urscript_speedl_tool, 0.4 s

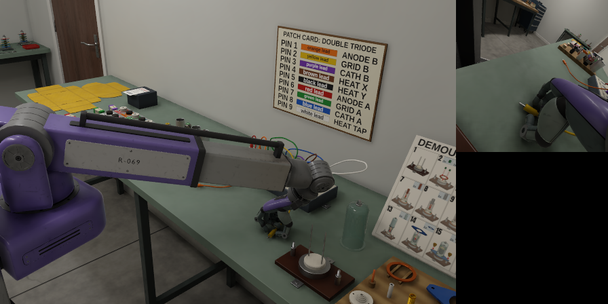R 130 710 946, -3 99 -13, -81 5 58, 7, tips 17 29 104, 18 67 105, 6 36 87, -8 32 78, -18 32 70. Base. Camera 708, 0 43 90, 100 -1 0

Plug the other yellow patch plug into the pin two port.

speedl(in_tool([-0.002, 0.001, 0.010, 0.00, 0.00, 0.00]), a=5)
rq_move(255)
set_thumb([0.002, 0.015, -0.005])
set_index([0.004, -0.017, -0.006])
set_middle([0.000, -0.005, -0.012])
set_ring([0.000, -0.001, -0.007])
set_little([0.003, -0.003, -0.012])
set_base([0.000, 0.000, 0.000])
